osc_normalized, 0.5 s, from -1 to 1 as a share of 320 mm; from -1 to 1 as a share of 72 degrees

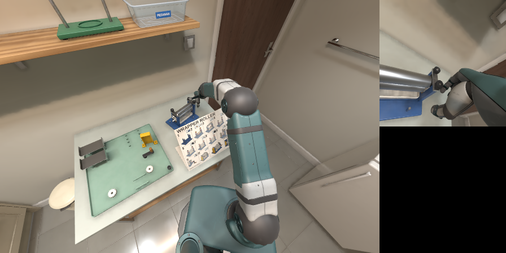R 698 283 161, 0 0 -100, 92 38 0, 21, tips 15 22 125, 15 73 126, 6 44 74. Base. Camera 12 189 803, 59 13 -80, 21 -98 0

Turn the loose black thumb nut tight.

[-0.019, 0.077, 0.000, 0.002, -0.004, 0.027, 0.58, 0.000, 0.000, 0.000, 0.001, -0.003, 0.000, 0.000, 0.000, 0.000, -0.001, 0.000, 0.000]
